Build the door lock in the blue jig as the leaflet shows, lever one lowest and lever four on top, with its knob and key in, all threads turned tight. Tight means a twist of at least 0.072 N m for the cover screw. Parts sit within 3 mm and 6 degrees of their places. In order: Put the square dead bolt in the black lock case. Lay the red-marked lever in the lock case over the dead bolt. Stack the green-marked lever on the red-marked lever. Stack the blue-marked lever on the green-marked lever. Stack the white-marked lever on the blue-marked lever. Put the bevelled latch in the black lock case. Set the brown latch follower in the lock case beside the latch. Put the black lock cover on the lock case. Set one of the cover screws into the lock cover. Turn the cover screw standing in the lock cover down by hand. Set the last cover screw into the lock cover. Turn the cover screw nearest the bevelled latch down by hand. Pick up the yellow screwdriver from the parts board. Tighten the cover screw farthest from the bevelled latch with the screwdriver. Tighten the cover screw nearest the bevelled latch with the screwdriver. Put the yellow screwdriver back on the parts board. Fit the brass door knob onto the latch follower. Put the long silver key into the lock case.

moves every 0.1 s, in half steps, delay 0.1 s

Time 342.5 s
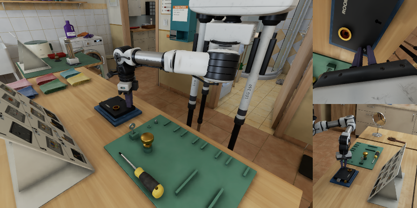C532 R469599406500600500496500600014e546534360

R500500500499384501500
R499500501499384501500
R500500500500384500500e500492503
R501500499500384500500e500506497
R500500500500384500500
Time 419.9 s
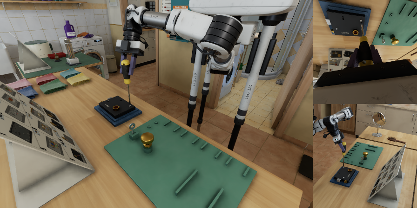C532 R468560406481589459591500458033e545517368

R500512500
R500512500
R500512500
R500510500
R500500500
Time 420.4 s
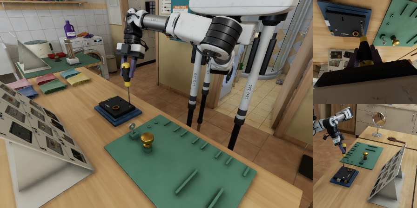C532 R468563406481589459591500458033e545518368

hold
hold
hold
hold
hold
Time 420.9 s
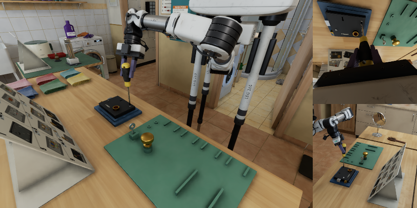C532 R468563406481589459591500458033e545518368

hold
R500502500500508500500
R500504500500520500500
R500506500500530500500
R500510500500532500500
R499510499501532499500
